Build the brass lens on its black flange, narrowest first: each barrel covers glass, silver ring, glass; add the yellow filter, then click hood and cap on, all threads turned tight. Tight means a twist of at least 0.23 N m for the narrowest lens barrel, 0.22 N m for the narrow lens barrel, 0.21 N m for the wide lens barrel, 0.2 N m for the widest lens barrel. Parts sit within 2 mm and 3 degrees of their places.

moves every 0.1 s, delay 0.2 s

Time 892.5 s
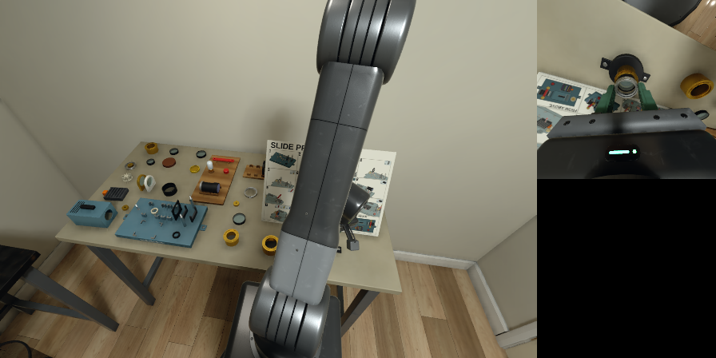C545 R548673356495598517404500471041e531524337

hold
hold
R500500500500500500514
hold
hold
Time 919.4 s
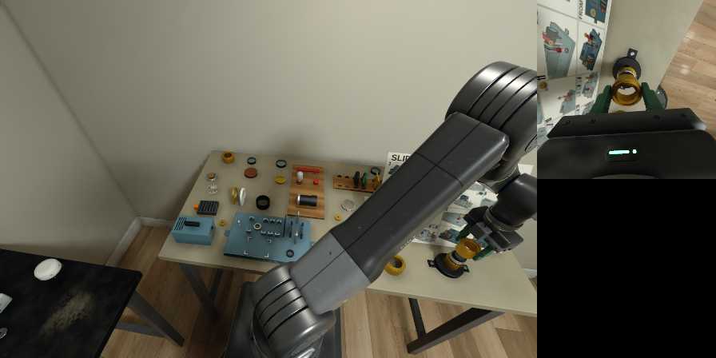C545 R645662339499600500522501402052e578542322

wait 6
R498499499
hold
hold
hold
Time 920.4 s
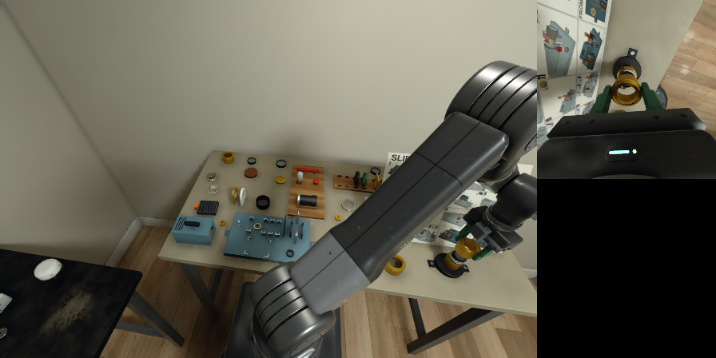C545 R645662339499600500522501402052e578542322

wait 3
R499504499
R500509499
R500513499
R500514500
R499512500
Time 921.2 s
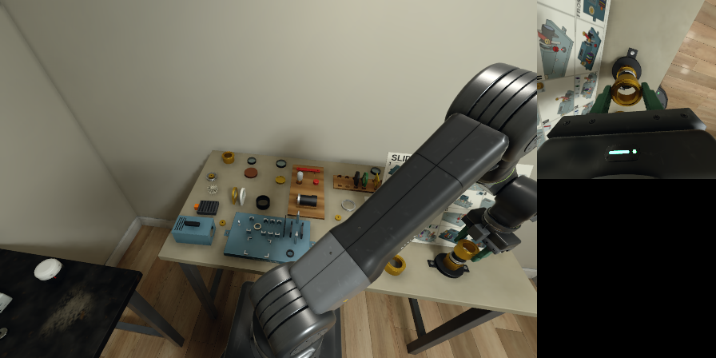C545 R645665339499600500522501402052e579543322

R499509500
R498508499
R498508499
R499507499
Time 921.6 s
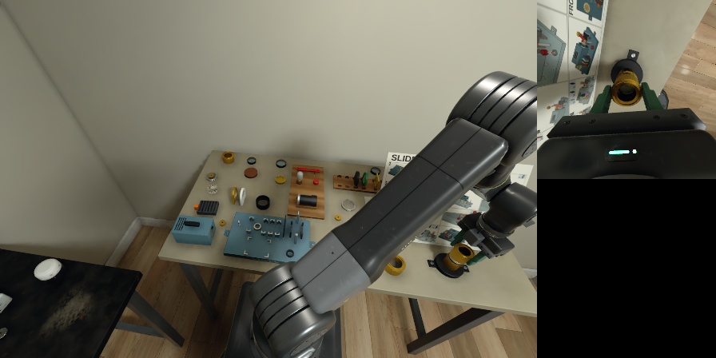C545 R645670339499600500522501402052e581546324

R500506499
R499503500
hold
hold
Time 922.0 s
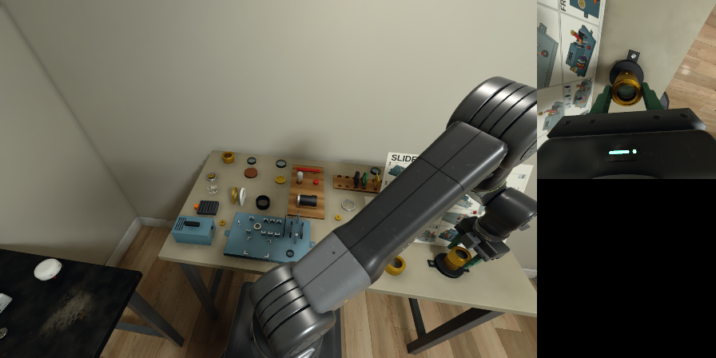C545 R645674339499600501522501402053e583548324

R499500499500515499500
R499500499500532499500
R499500499500543500500
R499500499500550500500
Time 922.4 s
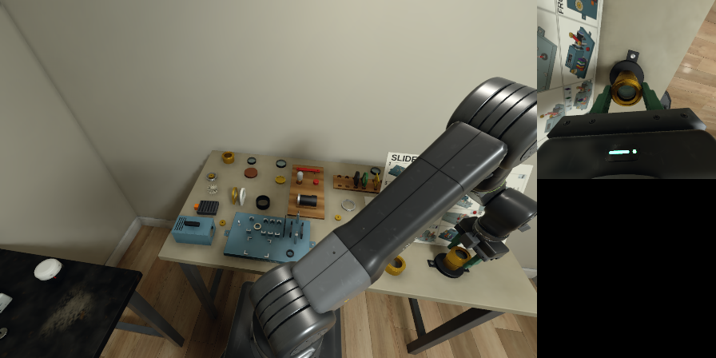C545 R645674339500600501513501401053e583548324

R499500500500552500500
R499500500500552500500
R499500500500553500500
R499500500500553500500
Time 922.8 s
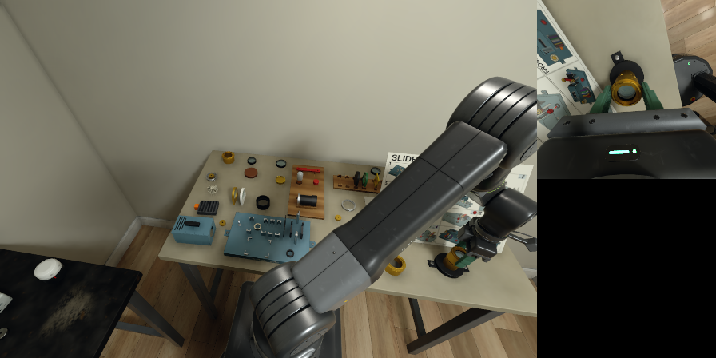C545 R645674338500600500443500418052e583548325

R499500500500552500500
R499500500501552500500
R499500500501552500500
R499500500500553500500
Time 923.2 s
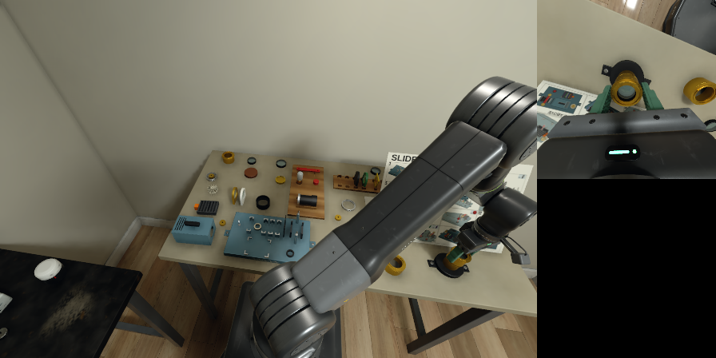C545 R645674338500600500401500484052e583548325

R499500500500553500500
R500500500500552500500
R500500500500552500500
R500500500501552500500
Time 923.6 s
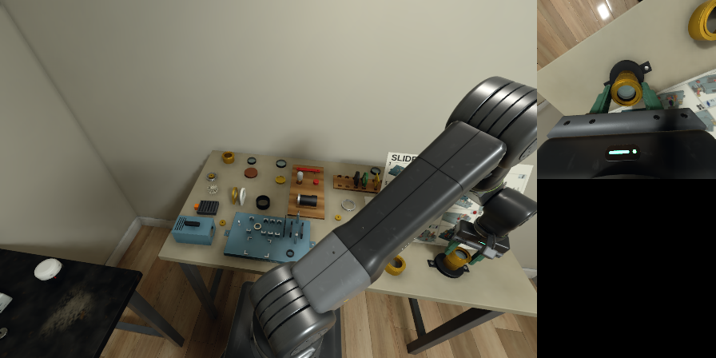C545 R645674338500600499421501561052e583548325

R500500500501552500500
R500500500500552500500
R500500500500553500500
R500500499501553499500
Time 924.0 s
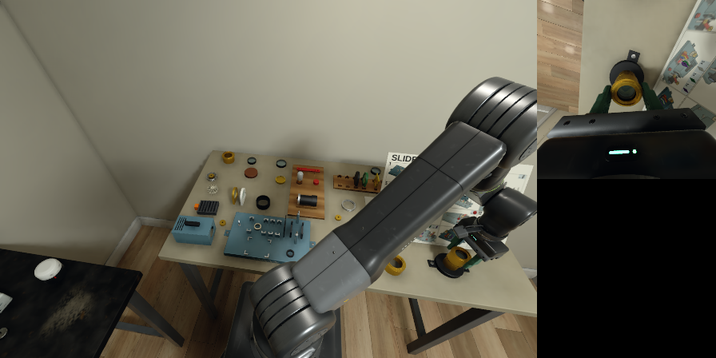C545 R645674338500600499488501599052e583548325

R500500499500553499500
R500500499500553500500
R500500499501552500500
R499500499500552499500
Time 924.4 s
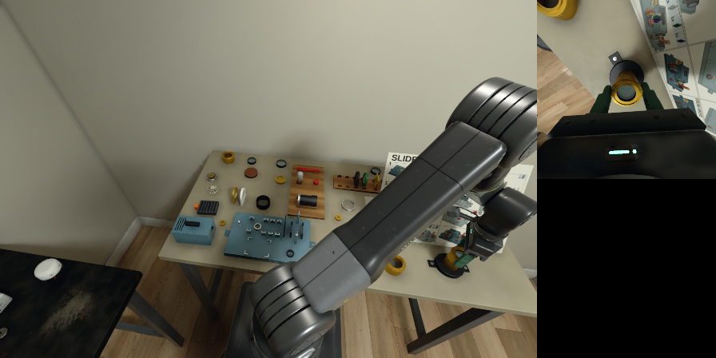C545 R645674338499600499564501577052e583548325

R499500499500552500500
R499500499501552500500
R499500499500552499500
R499500499500551500500
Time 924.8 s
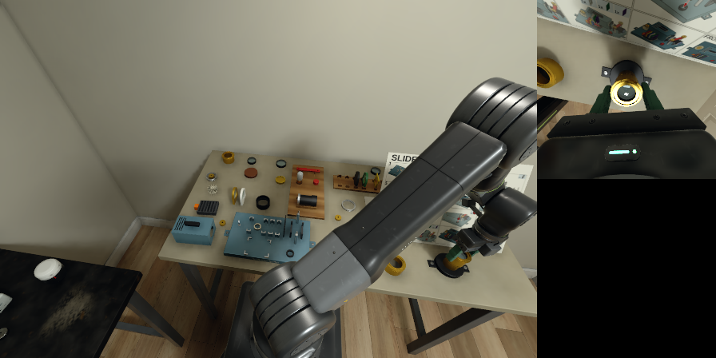C545 R645674339499600500600501507052e583548325

R499500499500546500500
R499500499500538500500
R499500499500522500500
hold
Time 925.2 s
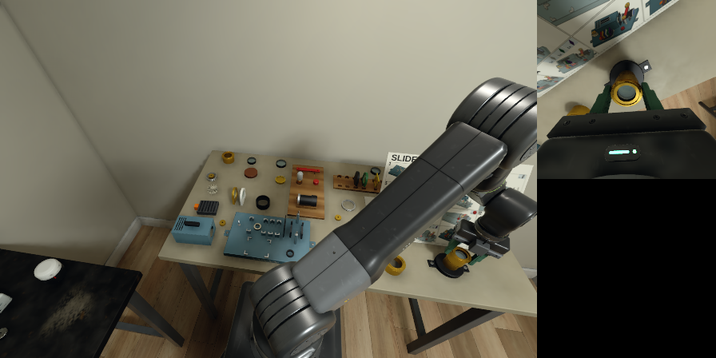C545 R645674339499600500577501436052e583548325

hold
R499500499500499500510
R499500499500496500509
R499500499500484500500
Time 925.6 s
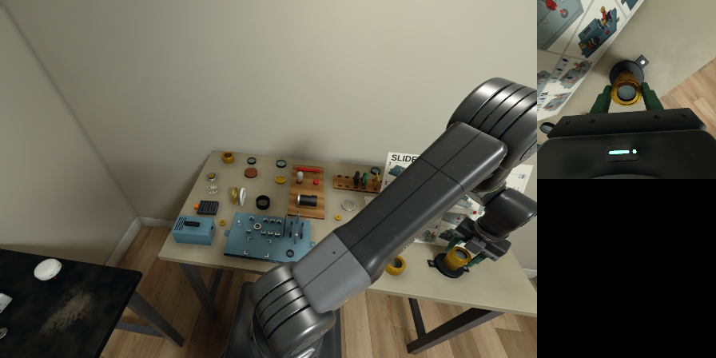C545 R645674339499600500563501422052e583548324

R499500499500469499500
R499499500500457499500
R499498500500450500500
R499499499500448500500
